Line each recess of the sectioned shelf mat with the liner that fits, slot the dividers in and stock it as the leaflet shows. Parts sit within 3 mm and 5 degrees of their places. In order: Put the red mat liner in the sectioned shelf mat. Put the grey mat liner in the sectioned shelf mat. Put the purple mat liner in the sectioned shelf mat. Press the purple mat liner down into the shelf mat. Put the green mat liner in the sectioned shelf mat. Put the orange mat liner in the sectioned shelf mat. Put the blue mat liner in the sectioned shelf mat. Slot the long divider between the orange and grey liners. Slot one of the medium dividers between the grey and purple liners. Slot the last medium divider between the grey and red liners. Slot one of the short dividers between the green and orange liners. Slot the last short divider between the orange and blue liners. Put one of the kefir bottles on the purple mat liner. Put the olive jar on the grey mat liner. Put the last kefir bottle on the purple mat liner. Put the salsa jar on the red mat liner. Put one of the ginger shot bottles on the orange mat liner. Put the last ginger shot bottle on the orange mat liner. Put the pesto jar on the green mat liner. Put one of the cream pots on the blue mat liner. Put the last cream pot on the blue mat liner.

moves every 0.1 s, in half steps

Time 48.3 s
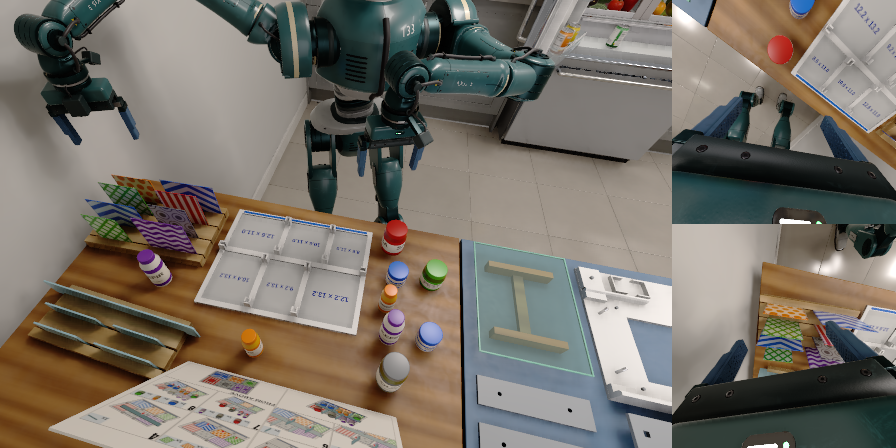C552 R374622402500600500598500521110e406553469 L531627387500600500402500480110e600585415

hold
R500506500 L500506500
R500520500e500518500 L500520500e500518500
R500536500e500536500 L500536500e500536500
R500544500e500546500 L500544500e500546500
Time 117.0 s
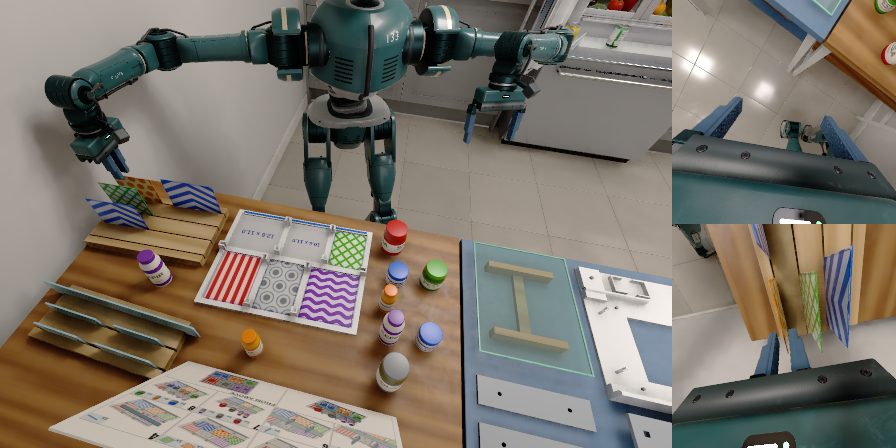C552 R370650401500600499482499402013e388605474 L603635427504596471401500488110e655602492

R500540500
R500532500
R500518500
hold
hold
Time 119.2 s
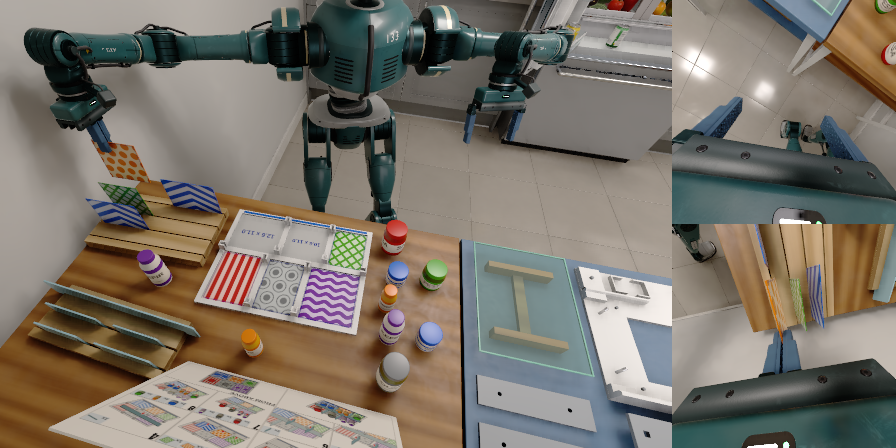C552 R373626400499600491481491402001e389603472 L603635427504596471401500488110e655602492

R590480484478500505500
R605506481478500505500
R611520480479500504500
R611528480480500501500
R612530482480500501500
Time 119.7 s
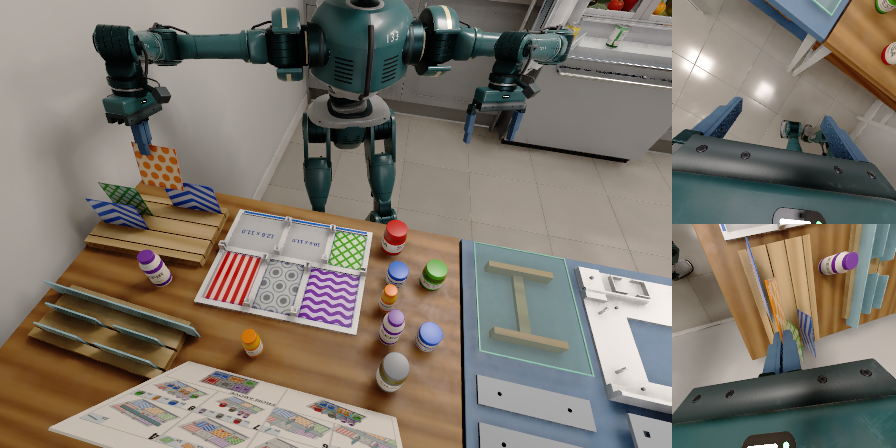C552 R399627396494596472482471406001e388605478 L603635427504596471401500488110e655602492

R612532482479500502500
R612530482479500504500
R611530480481500503500
R611530480480500501500
R612530482479500502500
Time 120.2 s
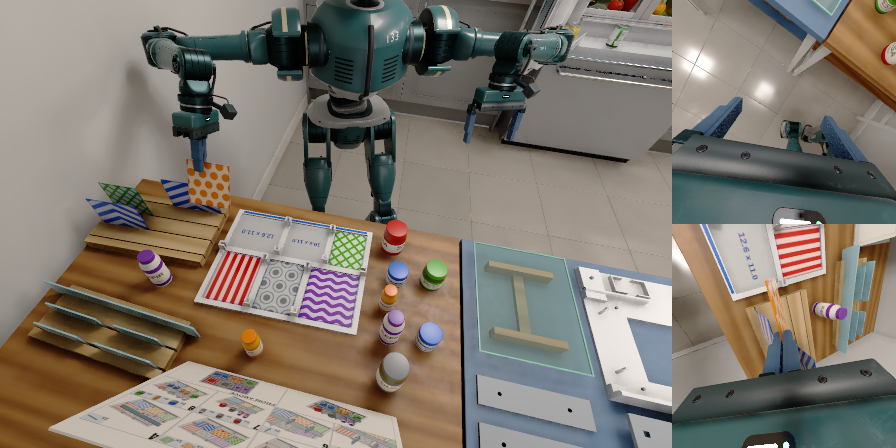C552 R425633391491590457483456412001e389604473 L603635427504596471401500488110e655602492

R610528483479498504500e516488438 Le498500501
R610528483479498504500e525486425
R609526481479500504500e531484415
R608528483481500503500
R607524482481500503500
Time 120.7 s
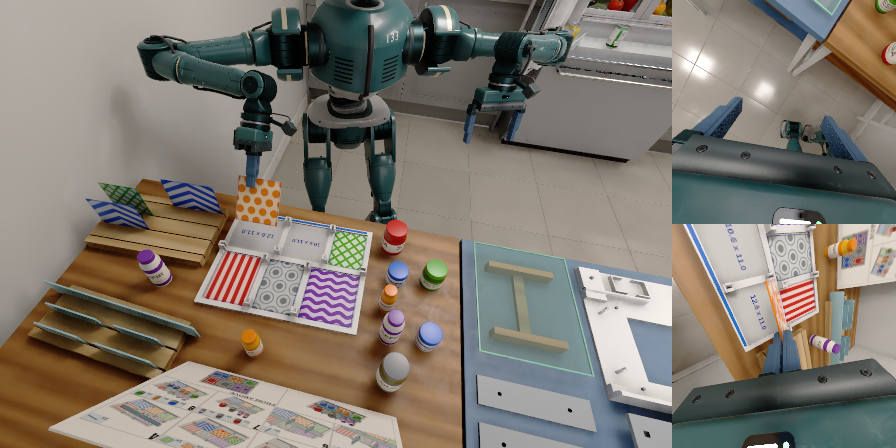C552 R457641386488579440485438423001e396601452 L603636427504596471401500488110e655603491

R604528483481500503500
R596528485481500503500
R577530488483500502500
R556530492487500502500
R530538496494500501500
